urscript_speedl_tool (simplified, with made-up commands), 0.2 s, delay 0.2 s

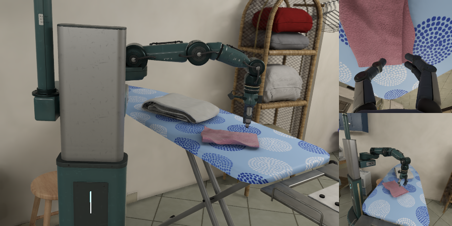R 338 417 1319, 0 100 -1, 19 1 98, 37, tips 0 -26 122, 10 25 123, -10 25 123. Camera 1385, 2 29 96, 100 -6 0

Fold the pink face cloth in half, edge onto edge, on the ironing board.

speedl(in_tool([-0.004, 0.022, 0.077, 0.37, -0.24, 0.04]), a=5)
rq_move(183)
set_thumb([0.000, 0.016, -0.002])
set_index([0.000, -0.010, -0.003])
set_middle([0.000, -0.009, -0.002])
